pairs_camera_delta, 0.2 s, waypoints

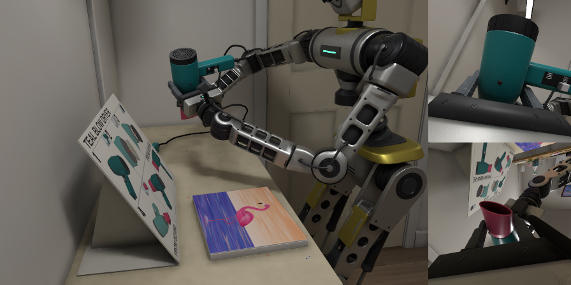R -76 -119 1133, -27 23 -93, 96 12 -25, 54. L -88 -182 1086, -53 -66 53, 84 -37 39, 77. Base. Camera 1248, -4 -95 -32

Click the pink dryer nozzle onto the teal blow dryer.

R: position x=+1 y=+1 z=+0 rotation rx=-1.1 ry=-0.5 rz=+0.4 grip=-10 | L: position x=+1 y=+5 z=+5 rotation rx=-0.3 ry=+0.6 rz=-0.6 grip=-10 | base forward=+0 left=+0 turn_left=+0.0
